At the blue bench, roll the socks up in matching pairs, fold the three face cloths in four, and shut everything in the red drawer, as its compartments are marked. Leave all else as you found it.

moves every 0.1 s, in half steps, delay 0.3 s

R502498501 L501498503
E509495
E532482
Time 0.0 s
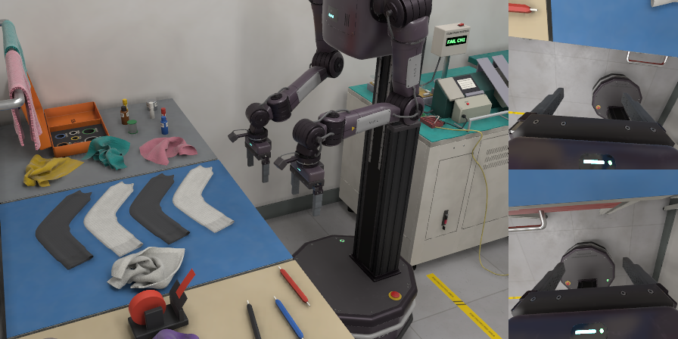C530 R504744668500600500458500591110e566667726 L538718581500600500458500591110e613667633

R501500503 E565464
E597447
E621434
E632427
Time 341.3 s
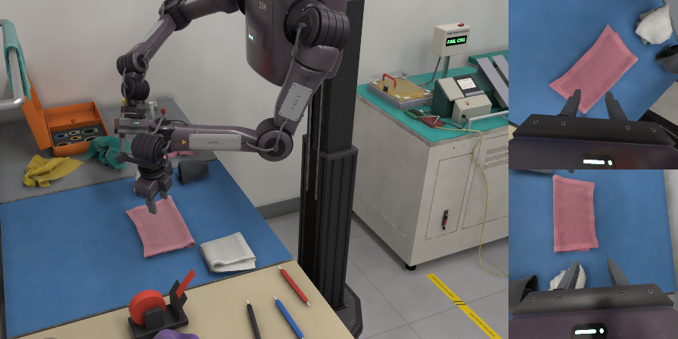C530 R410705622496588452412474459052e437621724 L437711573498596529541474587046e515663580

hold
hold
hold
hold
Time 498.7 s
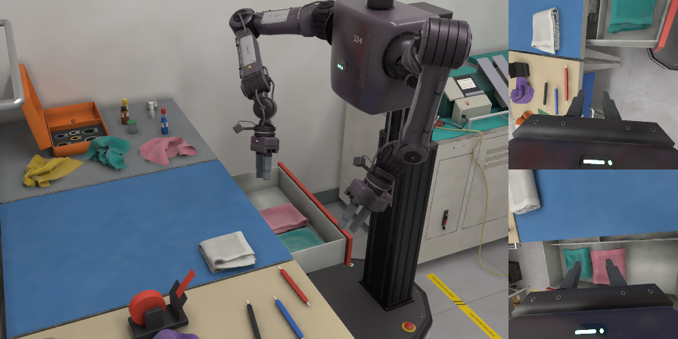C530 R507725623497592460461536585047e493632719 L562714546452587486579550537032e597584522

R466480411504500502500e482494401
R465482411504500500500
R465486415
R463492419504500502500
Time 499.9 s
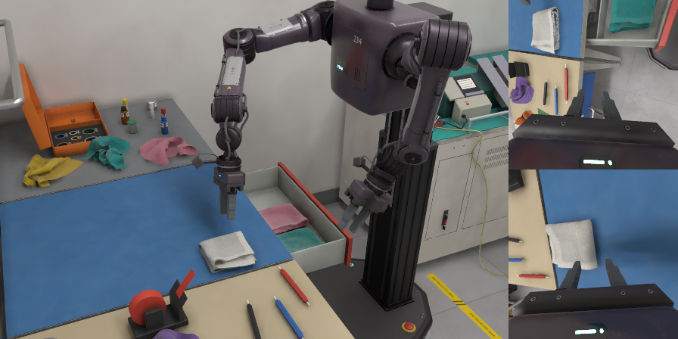C530 R482723567496595470459526588047e494631658 L562714545452587487579550537032e597584522

R497540492
R499542493
R500534496
R501522498497500501495
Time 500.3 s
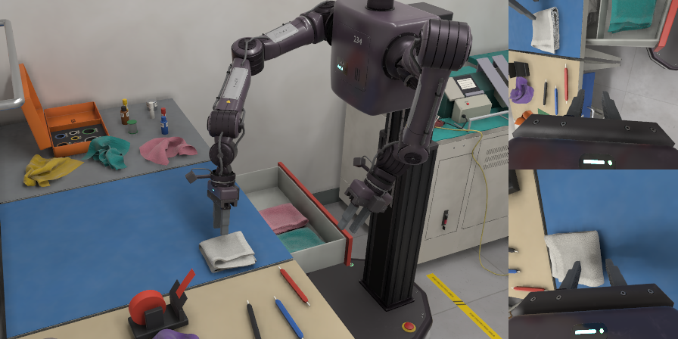C530 R479731562495596471459524588047e499636650 L562714545452587487579550537032e597584522

R502510501496500498500
R502502501495500497490
R503498499491500496500
R504498497491500496485
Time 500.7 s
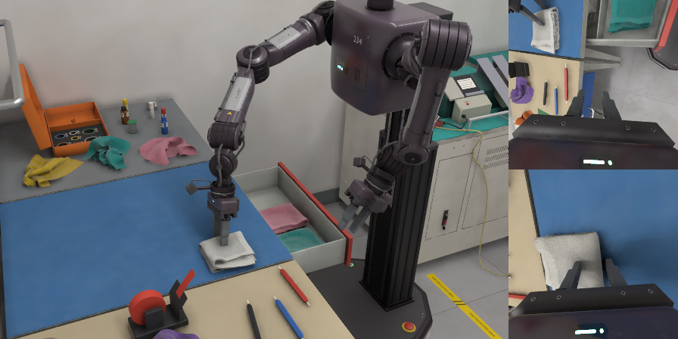C530 R479737561495595470459526588046e502639648 L562714545452587487579550537032e597584522

R504498497491500496500
R504498497491500496490
R506500496489500495490
R506498496486500493496
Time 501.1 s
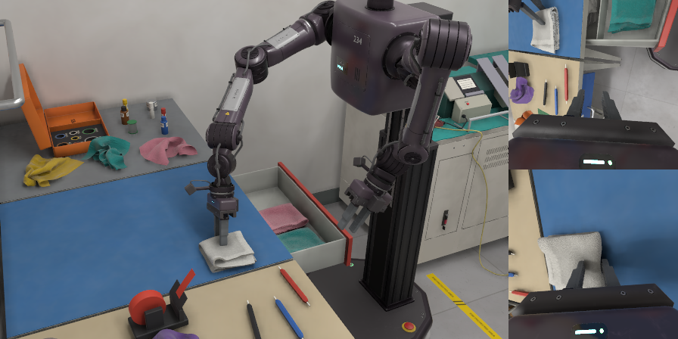C530 R479736560498593464460532586031e500640651 L562714545452587487579550537032e597584522

R504498495484500492500
R504498495484500492491
R507496494
R508496493500500500494
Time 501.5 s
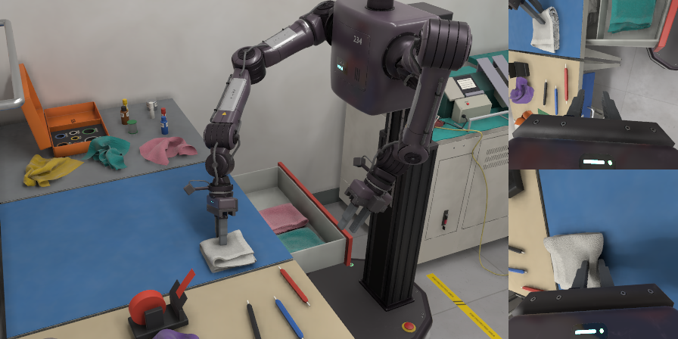C530 R480736558502589455462542582018e498643656 L562714545452587487579550537032e597584522

R508496493504500502494
R506498496504500502495
hold
R501496503502500501500
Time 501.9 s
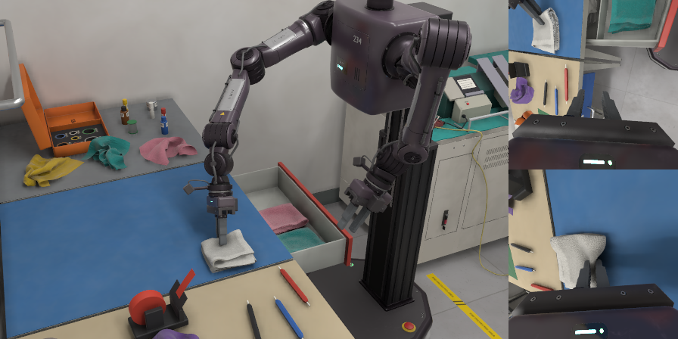C530 R481735557503588453463545581009e498643656 L562714545452586487579550537032e597584522

R502484501504500502500e502484486
R503472499507500503500e503472484
R505466498507500503500
R504468500507500503500
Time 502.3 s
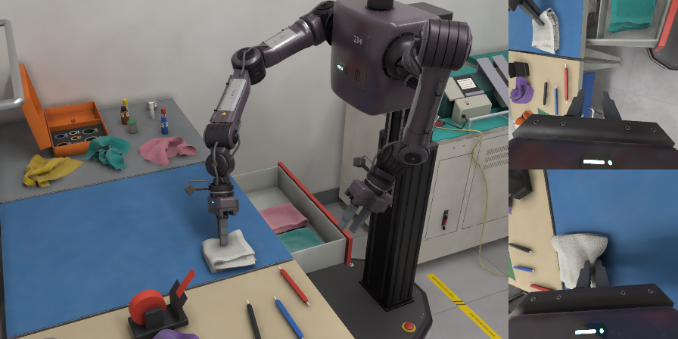C530 R481734556502589455462543582008e498642654 L562714545452587487579550537032e597584522

R502478501
hold
hold
hold
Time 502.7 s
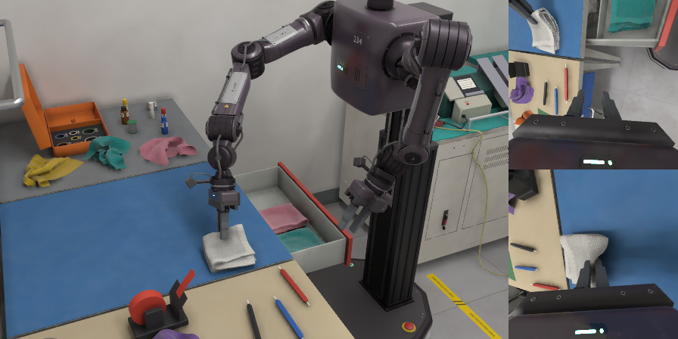C530 R481728555500591459461538584008e498637652 L562714545452586487579550537032e597584522

hold
hold
R502498505
hold
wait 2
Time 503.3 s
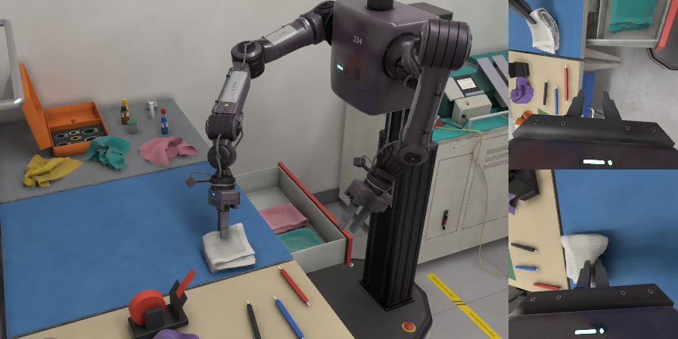C530 R481728556500591459461538584008e498637652 L562714545452587487579550537032e597584522

hold
R506478496498498499500
R510456489495498497500
R509444486491500496500
R509442491491500496500
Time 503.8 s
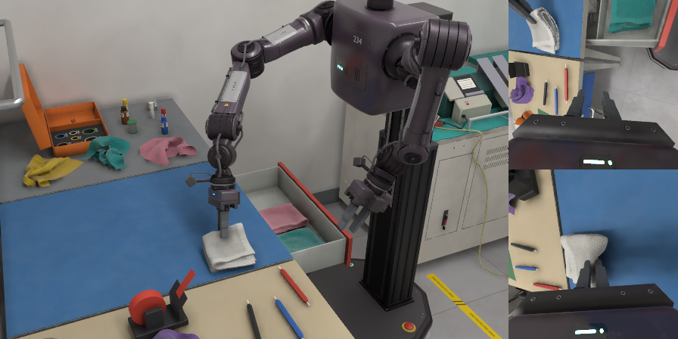C530 R481728556500591459461538584008e498636653 L562714545452587487579550537032e597584522

R512436503
R518438517e482468525
R524446529
R530460536
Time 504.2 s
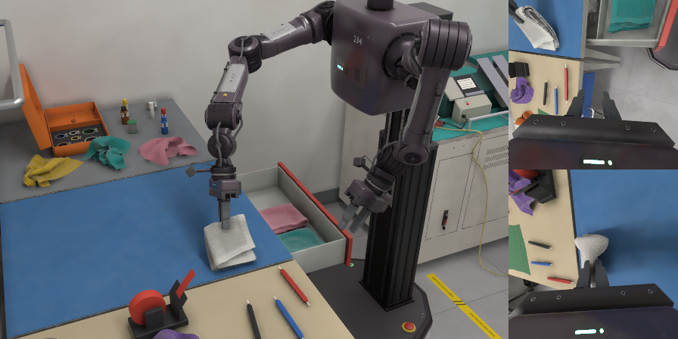C530 R483716553503589454462544582008e495632657 L562714545452587487579550537032e597584522

R532478546e484508548
R529492551e487522551
R527500561e487520556
R526502572e486510567
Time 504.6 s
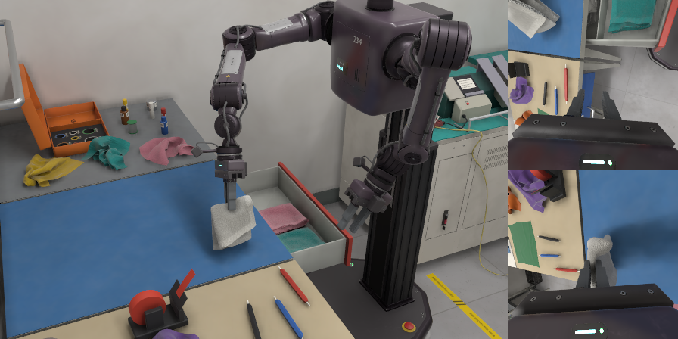C530 R489705559502589454462544581008e490629666 L562714545452587487579550537032e597584522

R528502582e488504574
R527500588
R527502594
R526502596
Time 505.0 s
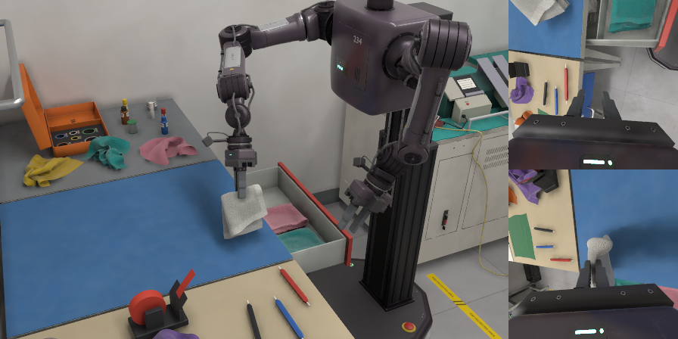C530 R495705573502589454462544582008e487631681 L562714545452587487579550537032e597584522

R526502596
R527502594e512492587
R526504592
R524506586
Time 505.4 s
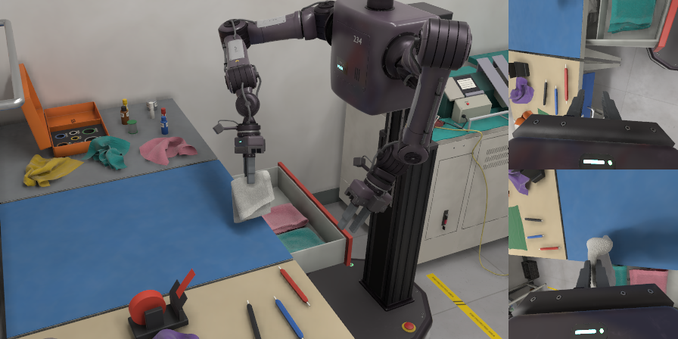C530 R500706594503589454462544581008e488632701 L562714545452587487579550537032e597584522

R524506580
R523508573
R524520566500500500500
R526536563
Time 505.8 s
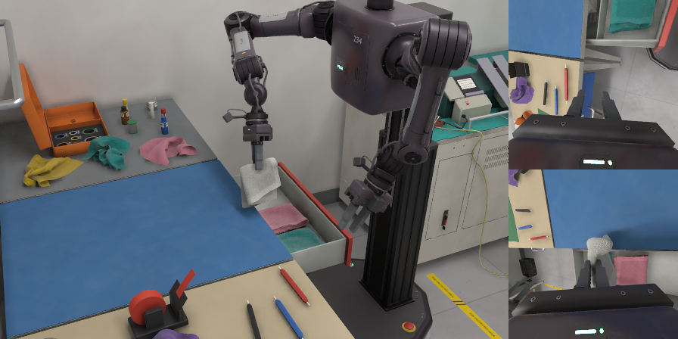C530 R506707613503589454462544582008e493631720 L562714545452587487579550537032e597584522

R526556563502500501500
R526572563
R524580558e531512532
R521576550501500503500
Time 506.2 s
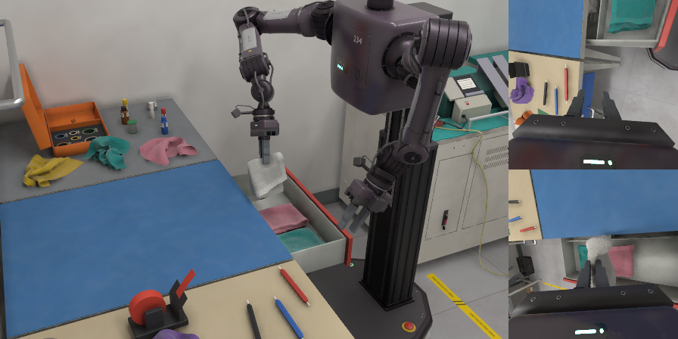C530 R511713628503589454462543582008e501632733 L562714545452587487579550537032e597584522

R516558536
R511540523502500501500
R506520511
hold
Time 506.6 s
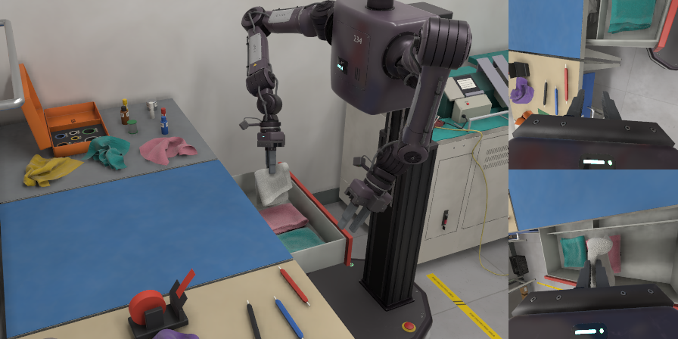C530 R516728638502589455461542582008e506635738 L562714546452587487579550537032e597584522

hold
R502498501
hold
hold
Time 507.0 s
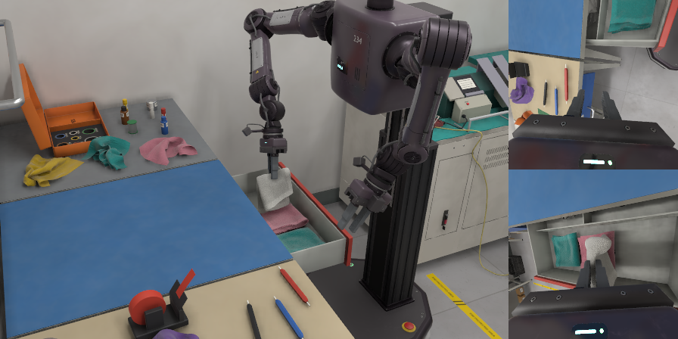C530 R517734641502590456461541583008e507636739 L562714545452587487579550537032e597584522

hold
hold
R501498498
hold
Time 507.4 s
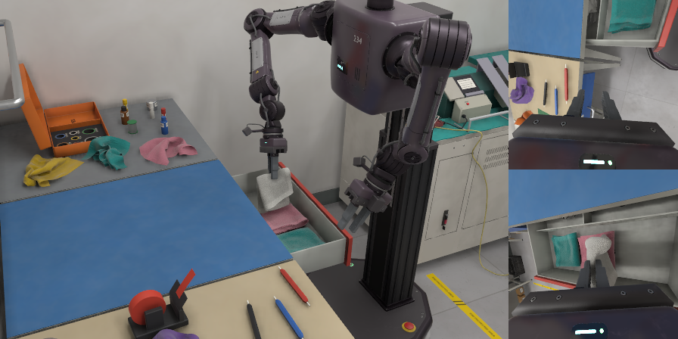C530 R517734641502590456461541583008e507636739 L562714546452587487579550537032e597584522

R502500501
hold
hold
hold
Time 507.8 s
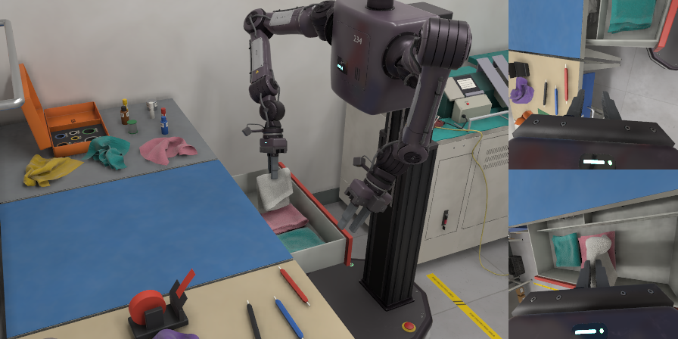C530 R517734641502590456461541583008e507636739 L562714546452587487579550537032e597584522

hold
hold
hold
hold
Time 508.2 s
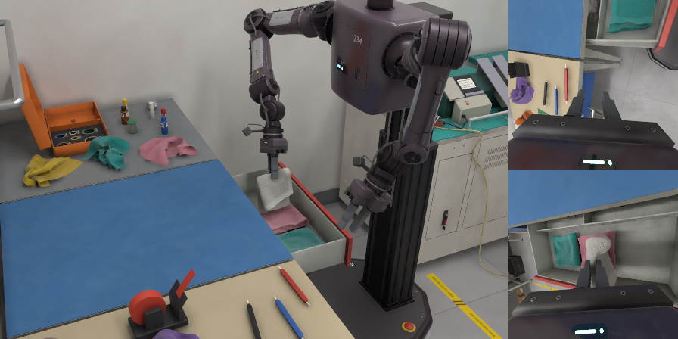C530 R517734641502590456461541583008e507636739 L562714546452587487579550537032e597584522

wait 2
R499518506
R497538512
R497546516
R495546520
R490536526
R484526534
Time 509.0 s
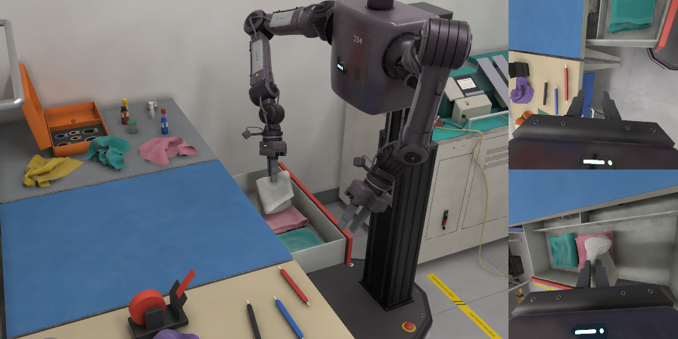C530 R516740643502590456461541583008e507639738 L562714545452587487579550537032e597584522

R482522542
R481522544
R481526544505500503500
R481530544513500506500
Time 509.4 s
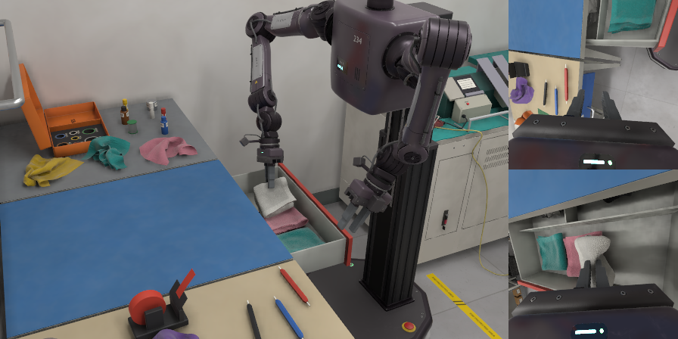C530 R513747649502590456461541583008e510639741 L562714545452587487579550537032e597584522

R483532541514500507500e493502492
R483534536514500507500
R485534533514500509500
R491534529513500506500
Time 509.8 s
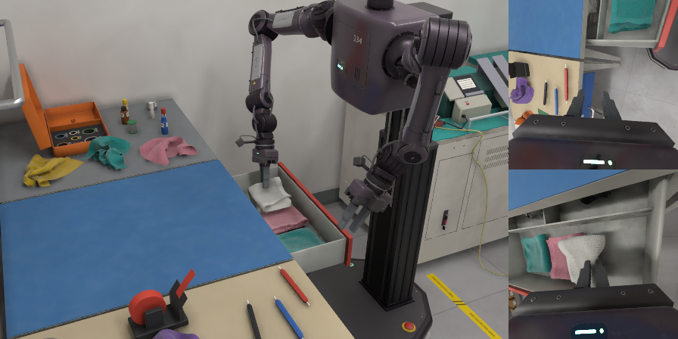C530 R509754659499592461460535585008e510638742 L562714546452587487579550537032e597584522

R492530523513500506500
R493522519514500507500
R498512510
hold
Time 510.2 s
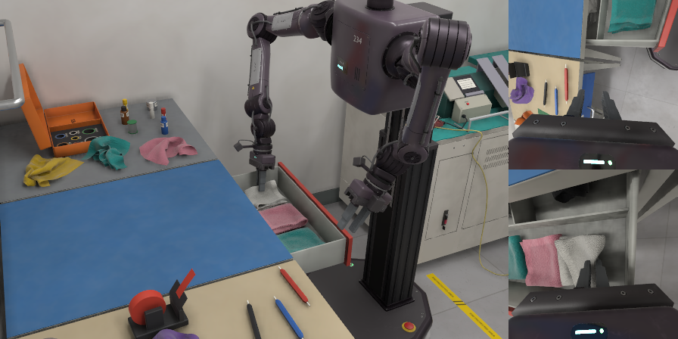C530 R506762666495595470459525588008e509641739 L562714546452587486579550537032e597584522

hold
hold
R501496503500500500519
R500496504502500501540
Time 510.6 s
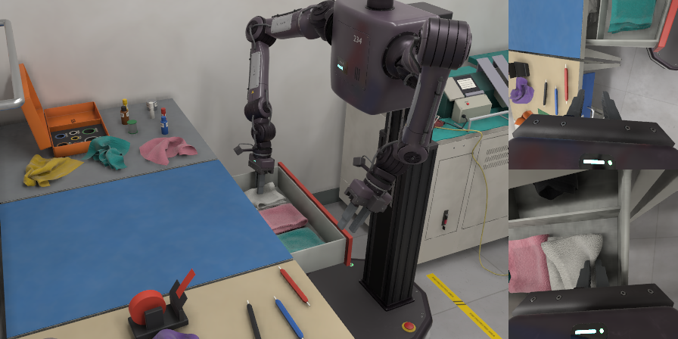C530 R505764667493597475458520589008e508642738 L562714546452587487579550537032e597584522

R498496504502500501540
R498496504500500500540
R501498503499500502540
R502496501499500502528
R499482511
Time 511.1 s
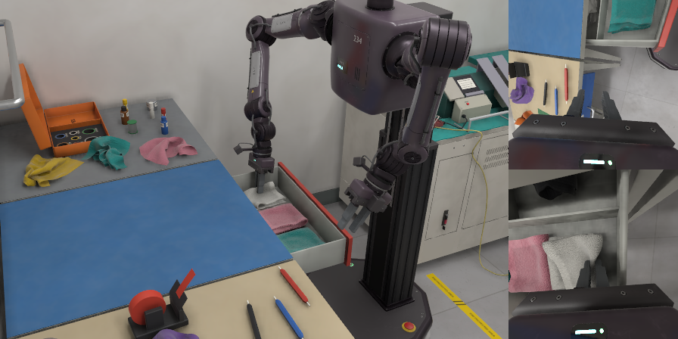C530 R505763668493597476458519589019e509641739 L562714546452587487579550537032e597584522

R494464517
R494444517
R492430523501500498494
R496418518497500492500
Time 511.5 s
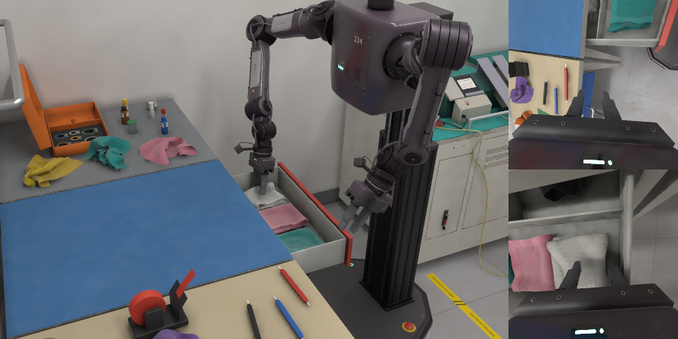C530 R505760667492597475458520589048e510639740 L562714545452587487579550537032e597584522

R502414510493498486486
R506424505493496481500
R508440502493496481500
R507466499494498489500
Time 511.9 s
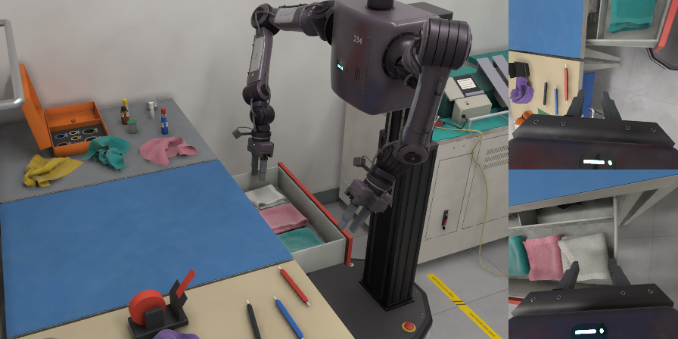C530 R504747669495596474459522589054e514632747 L562714546452586487579550536032e597584522

hold
R502498501
hold
R503504499502500501491
